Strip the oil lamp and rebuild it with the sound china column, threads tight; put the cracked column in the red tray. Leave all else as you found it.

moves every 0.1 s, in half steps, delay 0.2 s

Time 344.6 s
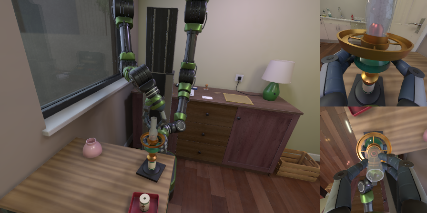C524 R502593404499600500407499536020t500481645i512518646m488519646e458547492 L501624405464504407407497536067t500542645i512461646m488456646e551557506

hold
hold
hold
Rt500513495i500488496m500488496 Lt500460490i500528494m500534491
Rt500506498i500494498m500494498 Lt500480498i500514499m500518498
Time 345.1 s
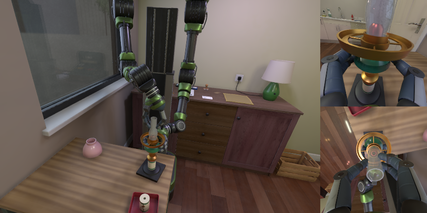C524 R502593404499600500407499536021t500481645i512518646m488519646e458547492 L501624405464504407407497536068t500543645i512460646m488455646e551557507

Rt500499500i500500501m500501500 Lt500501500i500500501m500500501
Rt500499500i500502500m500502500 Lt500502500i500499500m500499500
Rt500498500i500503500m500503500 Lt500503500i500498500m500498500
Rt500497500i500504499m500504500 L499500501t500503500i500496500m500497500
Rt500491500i500510499m500509500 Lt500508500i500489500m500492500
Rt500482500i500517500m500517500 Lt500515500i500479500m500483500
Rt500478500i500522500m500521500 Lt500514500i500480499m500487500
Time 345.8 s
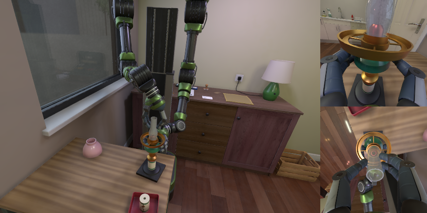C524 R502593404499600500407499536028t500477645i512522646m488523646e458547492 L501623405464504407407497536075t500547645i512457646m488452646e551557507

Li500489500m500493500
Ri500510500m500509500 Lt500504500i500498500
Lm500501500
hold
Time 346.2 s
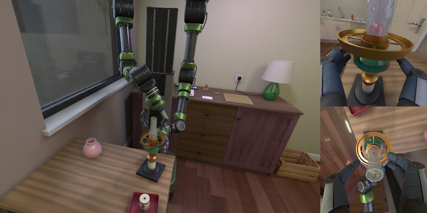C524 R502593404499600500407499536069t500456645i512543646m488543646e458547492 L501624405464504407407496536106t500561645i512437646m488438646e551557507

R497482503
R497456503
R499422501 L504498514
R497394503 L510498533
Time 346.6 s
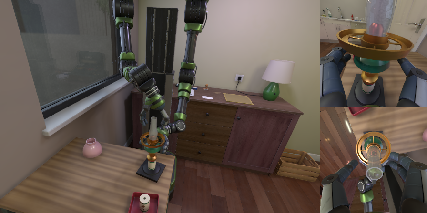C524 R501590404499600500407499536073t500454645i512545647m488544646e458547492 L501624405464504407407496536106t500562645i512439647m488439646e551557507

R476394511500506500500 L518498557
R444410523500514500500 L523498572
R412444534501520501500 L528498582
R390476541501526501500 L528498585
